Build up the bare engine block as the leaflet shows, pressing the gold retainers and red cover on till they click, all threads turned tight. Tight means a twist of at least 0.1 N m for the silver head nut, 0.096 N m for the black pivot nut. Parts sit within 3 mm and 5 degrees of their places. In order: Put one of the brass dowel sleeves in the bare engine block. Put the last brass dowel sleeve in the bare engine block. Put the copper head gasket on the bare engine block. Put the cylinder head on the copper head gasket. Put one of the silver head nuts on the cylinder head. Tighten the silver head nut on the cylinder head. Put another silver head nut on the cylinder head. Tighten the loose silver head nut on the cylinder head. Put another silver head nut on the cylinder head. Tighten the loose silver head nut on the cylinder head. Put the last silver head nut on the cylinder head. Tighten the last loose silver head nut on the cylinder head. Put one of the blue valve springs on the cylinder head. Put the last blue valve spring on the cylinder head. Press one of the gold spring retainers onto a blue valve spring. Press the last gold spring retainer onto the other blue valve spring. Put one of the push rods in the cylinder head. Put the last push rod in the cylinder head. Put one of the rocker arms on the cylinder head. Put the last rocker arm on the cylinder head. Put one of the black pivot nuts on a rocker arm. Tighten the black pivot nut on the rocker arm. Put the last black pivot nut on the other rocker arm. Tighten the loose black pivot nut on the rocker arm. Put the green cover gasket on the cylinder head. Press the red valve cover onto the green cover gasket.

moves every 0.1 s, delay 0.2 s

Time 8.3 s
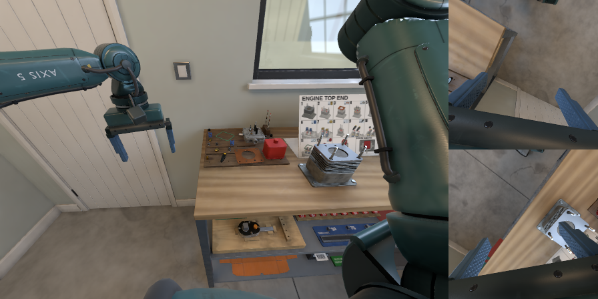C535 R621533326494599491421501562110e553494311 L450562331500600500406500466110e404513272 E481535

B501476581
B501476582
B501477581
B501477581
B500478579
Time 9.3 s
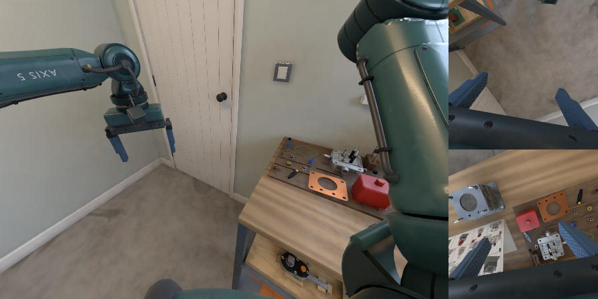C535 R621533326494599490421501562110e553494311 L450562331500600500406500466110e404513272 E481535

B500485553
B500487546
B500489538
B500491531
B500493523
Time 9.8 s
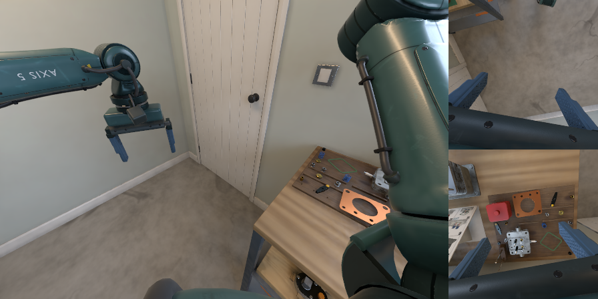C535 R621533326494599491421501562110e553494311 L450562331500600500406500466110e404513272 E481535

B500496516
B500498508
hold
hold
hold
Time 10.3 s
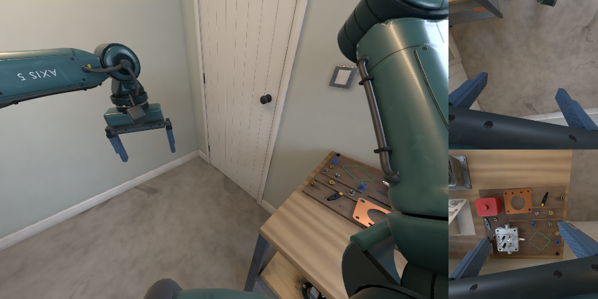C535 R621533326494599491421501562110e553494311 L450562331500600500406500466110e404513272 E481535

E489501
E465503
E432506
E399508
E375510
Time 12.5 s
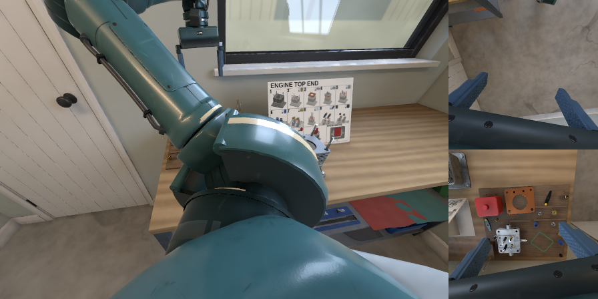C540 R486542385505599490405501467106e456496320 L386560239500600500479500402110e412511170 E423540

R522545511500501500460
R521544511500501500460
R521544511500502500460e507514521
R521545511500502500460e509514521
R521545510500501500463
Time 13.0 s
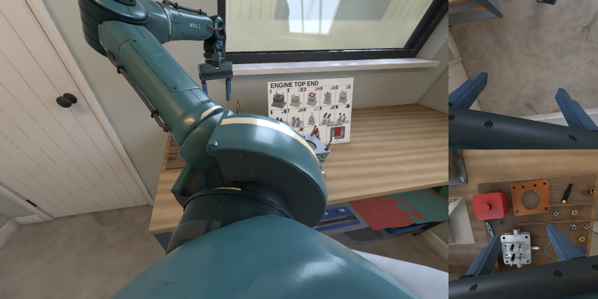C540 R496564390504599489405500469065e459503331 L386560239500600500479500402110e412511170 E423540

R521544510500501500500
R522544511
R521543511501501500500
R520541510501502500500e517517520
R517536509
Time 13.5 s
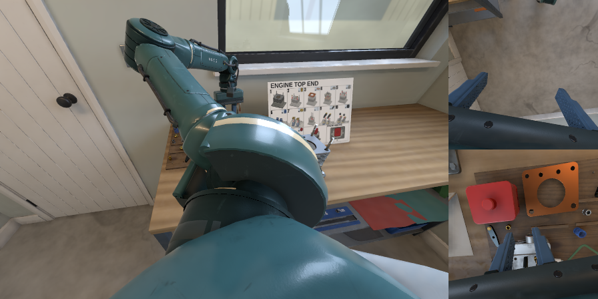C540 R508589396504599488404500472024e465514344 L386560239500600500479500402110e412511170 E423540

R513527507
R510519505500500500500
R505510503
hold
hold
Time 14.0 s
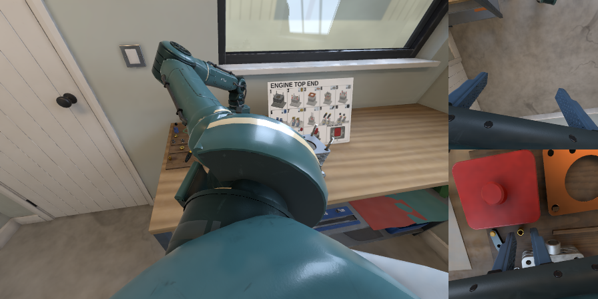C540 R516605400503599488403500474024e472521351 L386560239500600500479500402110e412511170 E423540

hold
hold
R501507501500501501500
R502513501501502501500
R502513501
R500509500
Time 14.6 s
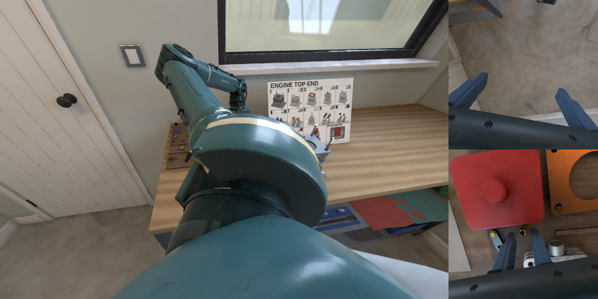C540 R516608400502599489403499475024e473522351 L386560239500600500479500402110e412511170 E423540

R500505500
hold
hold
R500500500500500500476
hold
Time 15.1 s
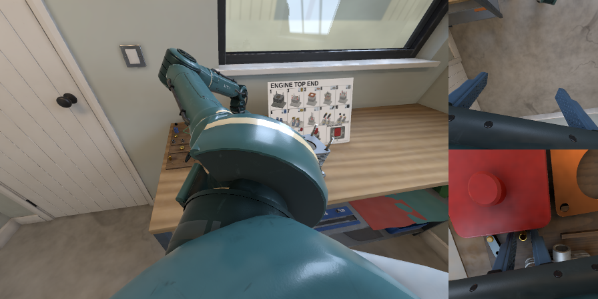C540 R517610400502599490403500476024e473523352 L386560239500600500479500402110e412511170 E423540

hold
hold
hold
hold
R500490500
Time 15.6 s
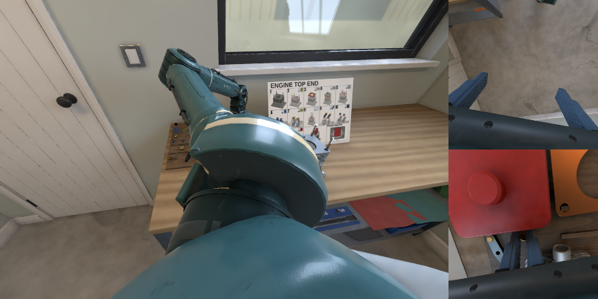C540 R517610400502599490403500476011e473523352 L386560239500600500479500402110e412511170 E423540

R500479500
R501468497e498484494
R505462494e498480492
R512460485500501500500e497479490
R518462477e497478489
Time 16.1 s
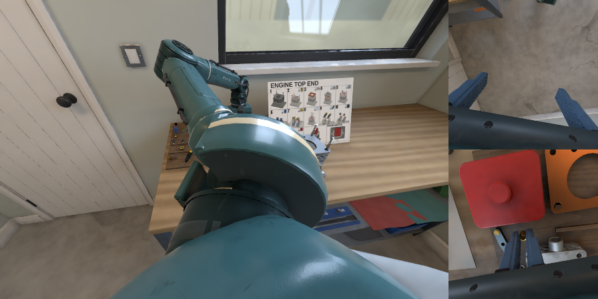C540 R518597399502599490403500476010e472517349 L386560239500600500479500402110e412511170 E423540

R523467471499502500500
R526471468
R528478465499502499500
R529484463
R530488461500502500500
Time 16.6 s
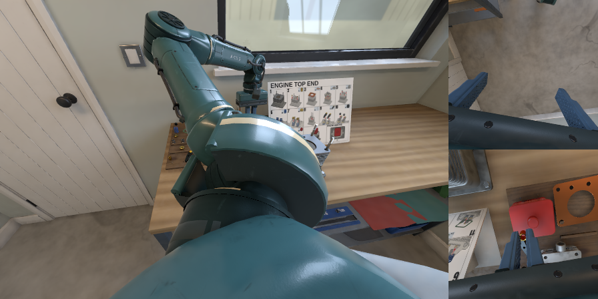C540 R530580383502599490402500478010e471507344 L386560239500600500479500402110e412511170 E423540

R531490461500502500500
R531489462499502499500
R531487461499502499500e514489501
R530485462499502500500
R529484463499502500500
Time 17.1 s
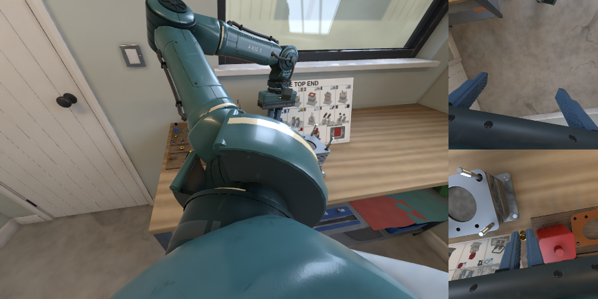C540 R547573362503599490402501482010e476501343 L386560239500600500479500402110e412511170 E423540

R527485465
R524488470500501499500
R519491477500502499500
R514493483
R507496491
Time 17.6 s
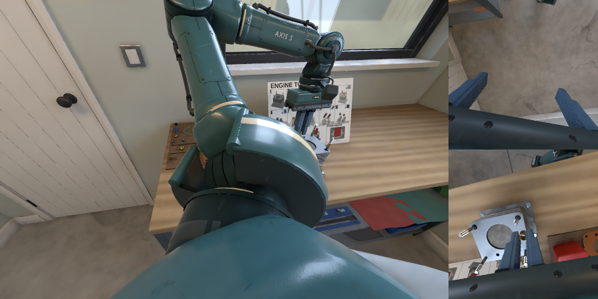C540 R561566345503599490401501485010e485497345 L386560239500600500479500402110e412511170 E423540

hold
hold
hold
hold
hold
R500502501
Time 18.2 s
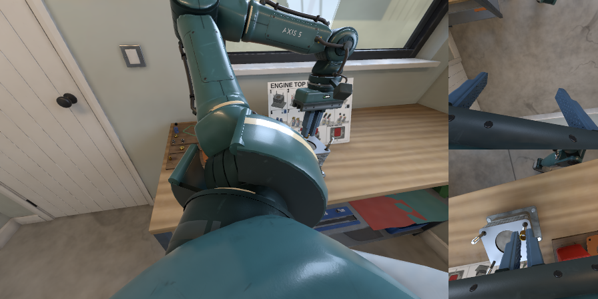C540 R563565343503599490401501485010e487497345 L386560239500600500479500402110e412511170 E423540

R500504501500500501500
R499506501
R499506501
R499506501
R499505501500500501500
R500505501
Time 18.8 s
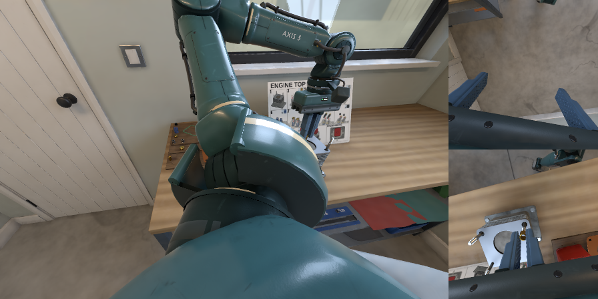C540 R562568343502599490401500485010e487498346 L386560239500600500479500402110e412511170 E423540

R500506501
R500506500
R500506500
R500506500
R500505500
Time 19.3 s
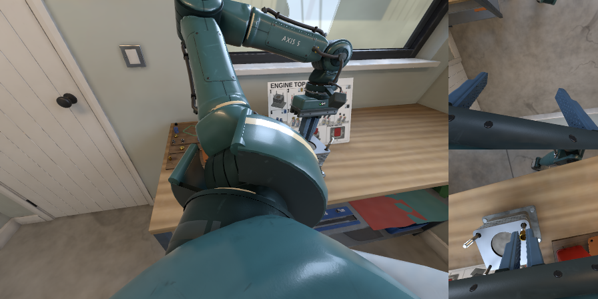C540 R562571344501599490401500485010e488498347 L386560239500600500479500402110e412511170 E423540

R500505500
R500506500
R500506500
R500506500
R500506500
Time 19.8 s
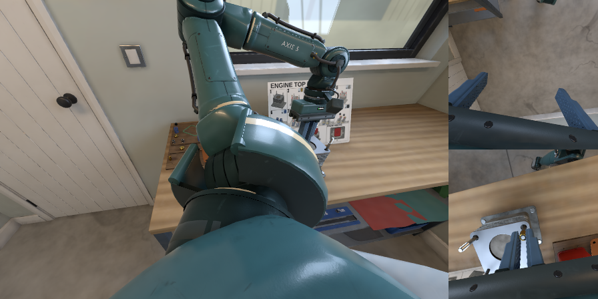C540 R562574344501599490401500485010e489499347 L386560239500600500479500402110e412511170 E423540

R500505500
R500505500
R500506500
R500506500
R499505500
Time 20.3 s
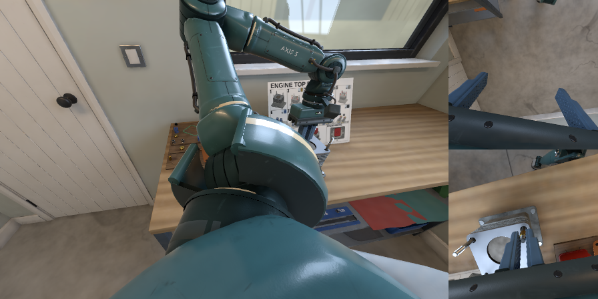C540 R562577344501599489401500485010e490499348 L386560239500600500479500402110e412511170 E423540

R500505500
R500506500
R500506500
R499506500
R499506500
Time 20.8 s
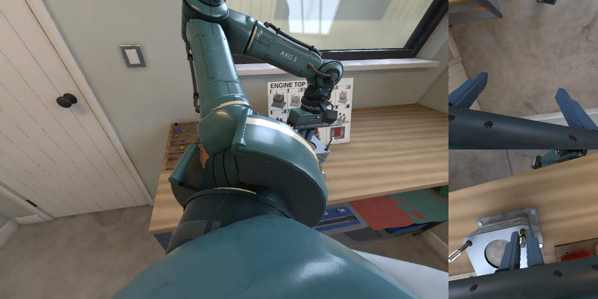C540 R562580343501599490401500485010e491500349 L386560239500600500479500402110e412511170 E423540

R500505500
R500506500
R500506500
R499504500
hold
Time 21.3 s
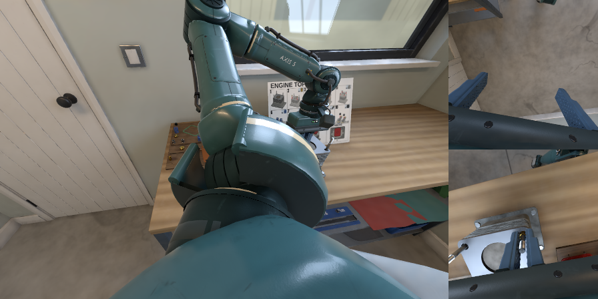C540 R562583343501599490401500485010e492501349 L386560239500600500479500402110e412511170 E423540

hold
R500500500500500500500
hold
hold
hold
R500500500500500500510
R500500500500500500509
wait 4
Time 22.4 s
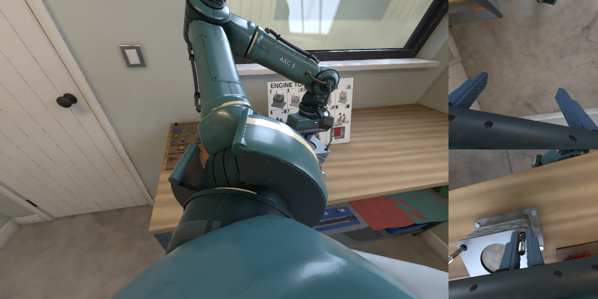C540 R562584343501599490401500485017e491501349 L386560239500600500479500402110e412511170 E423540

hold
hold
R500491500
R499480500
R499468500
R496462500500500500504
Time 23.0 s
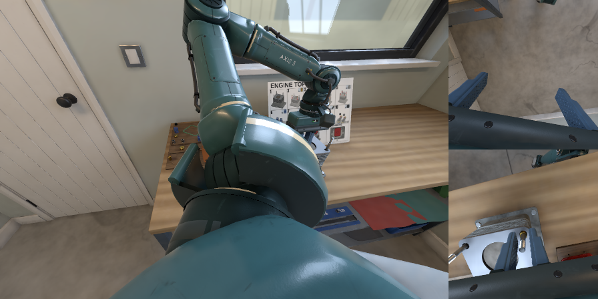C540 R562579343502599490401500485019e490500348 L386560239500600500479500402110e412511170 E423540

R481471503
R465485506500499500500
R455501508
R452513509500499501500
R451517509500499501500
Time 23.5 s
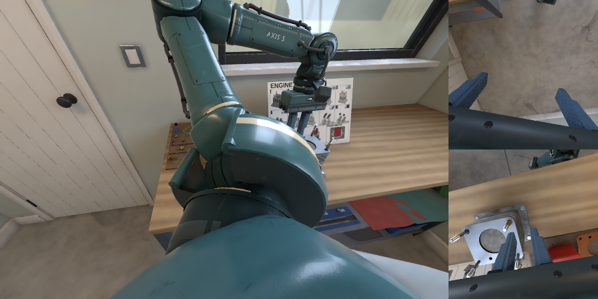C540 R549568346502599490401500484023e475498341 L386560239500600500479500402110e412511170 E423540

R451517509500498501500
R450517509e465508472
R451517509500499500500e468509471
R451517509500499500500
R451516509500498501500
